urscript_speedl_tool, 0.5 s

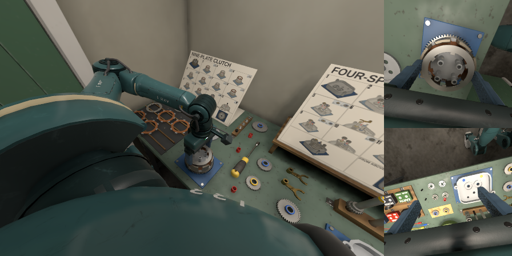R 438 145 -279, 0 100 0, -72 0 69, 110. L 28 418 271, 0 100 -1, -69 -1 -72, 96. Base. Head 44 46. Camera 497, 0 72 69, 100 0 0

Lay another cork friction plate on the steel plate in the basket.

speedl(in_tool([0.000, 0.000, 0.000, 0.00, 0.00, 0.00]), a=5) # right
rq_move(0) # right
speedl(in_tool([-0.003, -0.003, -0.011, 0.00, 0.00, -0.01]), a=5) # left
rq_move(0) # left
set_base([0.000, 0.000, 0.000])
set_head([0.00, 0.00])
